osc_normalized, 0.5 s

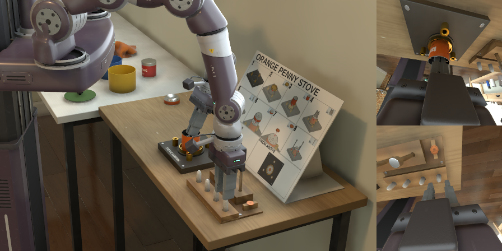R 456 -287 79, -1 0 -100, 45 -89 0, 28. L 374 24 84, -37 -19 -91, 45 -90 1, 3. Base. Camera 379 -1568 877, -1 90 -44, 100 2 1

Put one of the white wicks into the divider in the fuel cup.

[0.016, 0.008, -0.123, 0.000, 0.000, 0.000, 0.40, -0.001, 0.002, 0.004, 0.000, 0.000, 0.000, 0.84, 0.000, 0.000, 0.000]
